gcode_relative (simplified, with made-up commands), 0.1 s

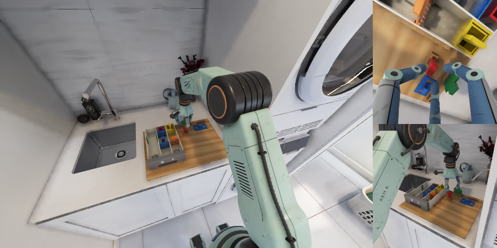R 568 25 96, 0 -1 -100, 100 -2 0, 39, tips 0 -27 146, 24 14 146, -24 14 146. Base. Head -18 43. Camera 51 185 609, 69 -22 -69, -31 -95 0

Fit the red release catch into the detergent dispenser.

G91 G1 X0.1 Y0.4 Z-5.2 A0.0 B0.0 C0.0 S31.9
M100 (thumb) 0.0 1.9 0.0
M100 (index) -2.1 -0.6 0.0
M100 (middle) 1.0 -1.0 0.0
